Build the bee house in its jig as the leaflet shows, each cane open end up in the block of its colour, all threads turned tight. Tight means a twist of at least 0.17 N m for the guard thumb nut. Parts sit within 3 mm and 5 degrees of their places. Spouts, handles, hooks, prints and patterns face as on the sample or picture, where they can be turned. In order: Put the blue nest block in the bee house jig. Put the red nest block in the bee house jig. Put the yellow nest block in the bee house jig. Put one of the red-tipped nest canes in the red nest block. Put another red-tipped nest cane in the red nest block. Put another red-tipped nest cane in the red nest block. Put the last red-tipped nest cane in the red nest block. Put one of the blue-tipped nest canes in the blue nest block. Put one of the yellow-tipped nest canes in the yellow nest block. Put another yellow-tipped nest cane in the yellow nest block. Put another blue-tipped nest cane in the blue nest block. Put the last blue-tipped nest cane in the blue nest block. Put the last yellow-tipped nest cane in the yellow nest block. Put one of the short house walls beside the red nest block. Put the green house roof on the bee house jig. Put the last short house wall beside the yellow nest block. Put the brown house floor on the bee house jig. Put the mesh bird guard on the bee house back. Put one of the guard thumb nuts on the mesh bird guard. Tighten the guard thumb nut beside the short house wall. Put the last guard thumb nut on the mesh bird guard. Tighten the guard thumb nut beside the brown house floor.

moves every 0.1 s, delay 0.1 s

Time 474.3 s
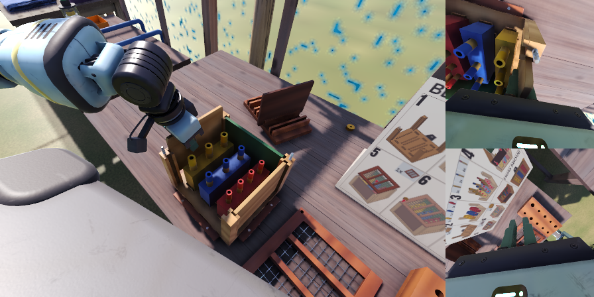C552 R618547254500600501503501400014e627515181 L480596322515598513430502571008e395537319 E529552

L497515497490500510500
L497513498492500509500
L499510498494500507500
L499508499496500504500
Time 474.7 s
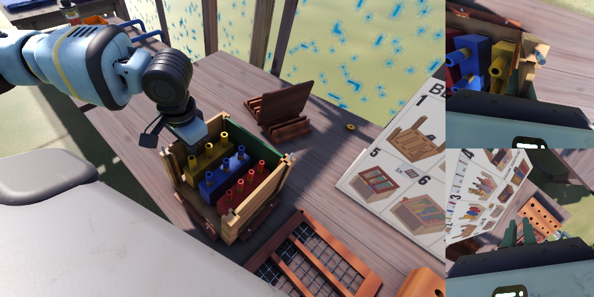C552 R618547254500600500503500400014e627515181 L479602320502600501430501571008e401538322 E529552

L500506500
L500505500
hold
hold
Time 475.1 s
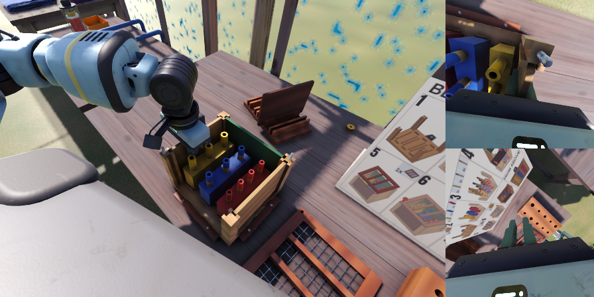C552 R618547254500600500503500400014e627515181 L479604320501600499430501571008e402539322 E529552

hold
L500501500
L500502500
L500503500
L500503500499500501500
hold
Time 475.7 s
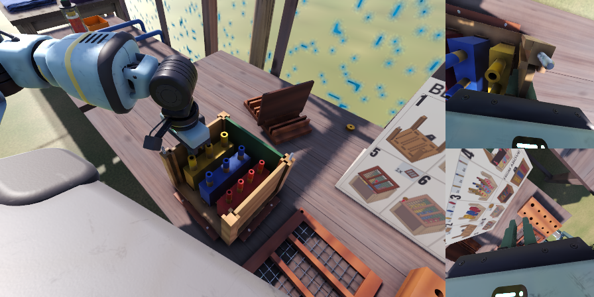C552 R618547254500600501503501400014e627515181 L479604320502600500430501571008e402539322 E529552

hold
L500500500500500500500
hold
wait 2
L500500500500500500510
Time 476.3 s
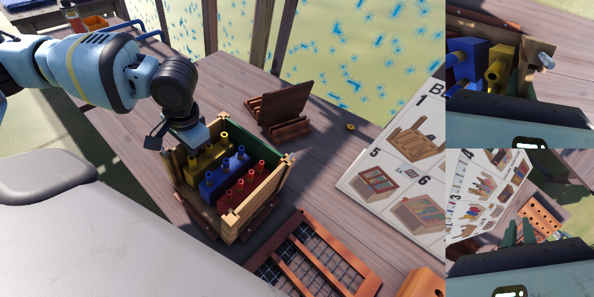C552 R618547254500600500503500400014e627515181 L479604320501600499430501571008e402539322 E529552

L500500500500500500507
hold
hold
L500495500
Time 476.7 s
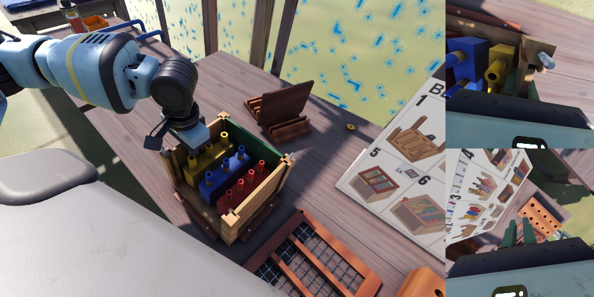C552 R618547254500600500503500400014e627515181 L479604320501600499430501571015e402539322 E529552

L500483500
L500468501
L501455501
L506452505500501500500
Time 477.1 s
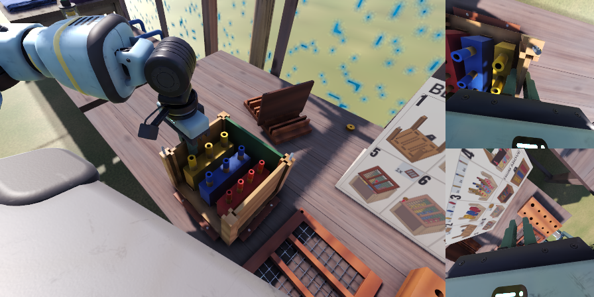C552 R618547254500600500503500400014e627515181 L479592321501600500430501571015e402535322 E529552

L519459514500503499500e518481505
L532471524501505498500e528483509
L540484531503507496500e534491511
L543494534503508495500e534497510
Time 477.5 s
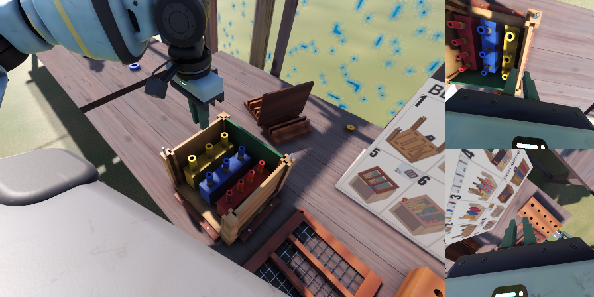C552 R618547254500600500503500400014e627515181 L489579328503600501434502575015e408529324 E529552

L544497535504508495500
L545500534504508495500
L546499534504508495500
L545500535504508495500
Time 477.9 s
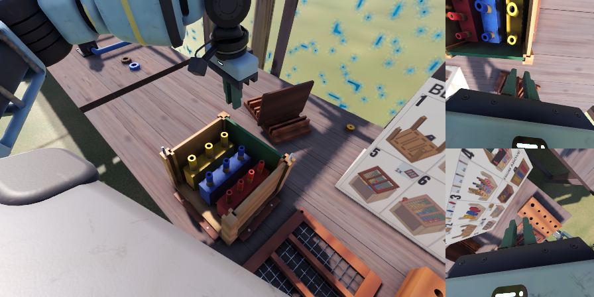C552 R618547254500600500503500400014e627515181 L511578345512599505445503583015e429529329 E529552

L545500535504508495500e542500502
L544500534504509495500
L542500533504510495500
L538503529504508495500
